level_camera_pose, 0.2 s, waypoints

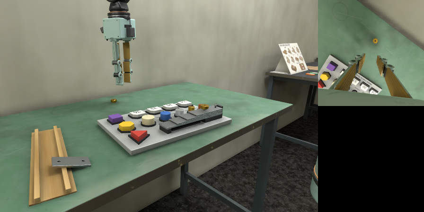R -154 181 952, 2 100 -1, 43 0 90, 49. Base. Camera 1153, 0 31 95, 100 0 0
R461545488502600499543500590049 B500500500

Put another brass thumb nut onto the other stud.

R448555498500600500538500592049
